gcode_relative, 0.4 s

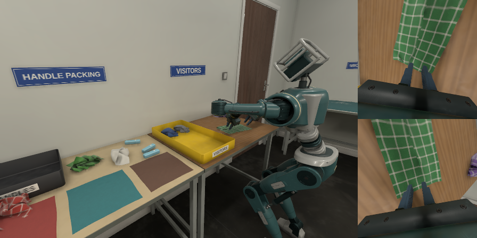R 399 -102 827, 50 2 -87, 85 -22 48, 23. L 435 101 830, 45 -21 -87, -87 11 -47, 23. Base. Camera -278 1157 1287, 75 -58 -30, -62 -79 -2

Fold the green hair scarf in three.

T1 G91 G1 X-16.0 Y2.9 Z11.6 A2.5 B12.3 C1.7 S26.1
T2 G91 G1 X-15.8 Y3.5 Z11.8 A2.4 B11.8 C-1.5 S26.0
